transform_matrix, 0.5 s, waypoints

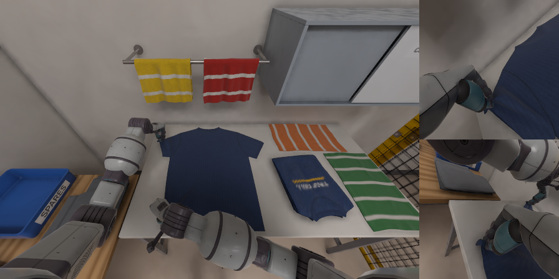R 327 204 35, -2 4 -100, 74 67 1, 0, tips 18 47 153, 30 60 154, 6 63 154. L 813 319 49, 5 5 -100, -98 19 -4, 0, tips 20 -51 154, 29 -67 156, 4 -61 155. Base. Head 0 46. Camera 117 0 764, 69 0 -72, 0 -100 0
right matrix: -0.671 0.741 -0.023 0.327 0.740 0.671 0.044 0.204 0.048 0.013 -0.999 0.035; gripper: 0.000; thumb: 0.018 0.047 0.153; index: 0.030 0.060 0.154; middle: 0.006 0.063 0.154
left matrix: -0.187 -0.981 0.045 0.813 -0.981 0.189 0.046 0.319 -0.053 -0.036 -0.998 0.049; gripper: 0.000; thumb: 0.020 -0.051 0.154; index: 0.029 -0.067 0.156; middle: 0.004 -0.061 0.155
base: 0.000 0.000 0.000
head: -0.002 0.804

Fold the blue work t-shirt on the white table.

right matrix: -0.590 0.806 -0.051 0.326 0.797 0.591 0.128 0.189 0.134 0.035 -0.990 0.060; thumb: 0.025 0.081 0.139; index: 0.028 0.038 0.144; middle: 0.007 0.053 0.149
left matrix: -0.119 -0.985 0.127 0.813 -0.980 0.137 0.142 0.277 -0.157 -0.108 -0.982 0.096; thumb: 0.025 -0.086 0.138; index: 0.029 -0.043 0.145; middle: 0.007 -0.049 0.149
